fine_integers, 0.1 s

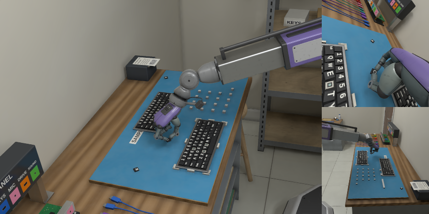R 787 89 42, -2 2 -100, 89 46 0, 0, tips 18 35 105, 19 59 104, 7 32 70, -8 29 64, -17 31 56. Base. Camera 735 1167 872, 5 -84 -54, -100 -1 -8
78717,8894,4222,-16221,-26605,-190,0,1828,3452,10482,1890,5898,10402,702,3214,7034,-776,2854,6423,-1691,3072,5628,0,0,0

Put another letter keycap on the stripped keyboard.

72888,11255,4158,-10972,-28790,-287,0,1808,3855,10180,2040,5369,10137,688,3150,7098,-794,2869,6279,-1651,3070,5727,13,6,0
